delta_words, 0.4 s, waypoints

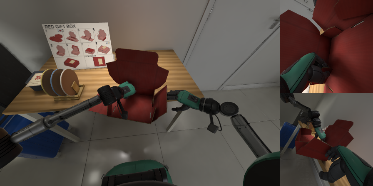R 164 424 270, -43 86 26, -70 -50 50, 50, tips 15 16 125, 21 84 125, 4 78 126, -12 79 122, -27 80 109. L -63 462 359, -19 88 43, -81 10 -58, 0, tips 13 -41 123, 20 -53 125, 4 -51 124, -13 -49 121, -27 -50 109. Base. Camera 1245, 2 77 63, 100 -2 0

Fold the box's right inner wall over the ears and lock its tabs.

R right 19 up 1 near 2 tipaway 4 ccw 16 tipleft 6 close 3t500500500i500494500m500500500r500500500 L down 7 tipnear 1t509461477i500523488m501510494r501505497l500499500 B500500500
